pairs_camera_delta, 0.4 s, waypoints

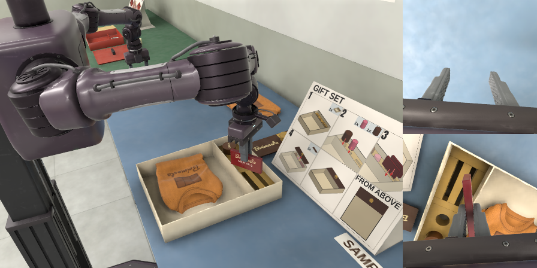R 129 62 940, 9 84 54, -59 48 -65, 10. L -296 -287 1600, 10 84 54, 91 -29 29, 61. Base. Camera 706, -9 -84 -54

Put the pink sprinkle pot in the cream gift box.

R: position x=+0 y=+0 z=+1 rotation rx=+0.0 ry=-0.2 rz=-0.2 grip=-2 | L: position x=+1 y=+0 z=+0 rotation rx=+0.0 ry=+0.6 rz=+0.8 | base forward=+36 left=+42 turn_left=-11.7
